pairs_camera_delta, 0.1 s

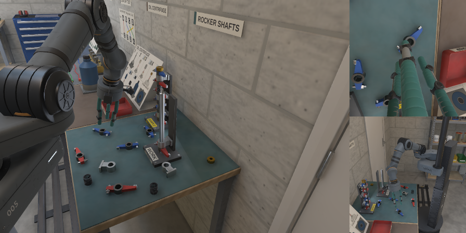R -307 17 976, -27 77 58, -88 -44 17, 45. Base. Camera 608, 3 -86 -51

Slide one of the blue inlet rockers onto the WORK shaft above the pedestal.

position x=-1 y=+0 z=+1 rotation rx=-0.1 ry=+1.3 rz=+0.5 | base forward=+0 left=+0 turn_left=+0.0
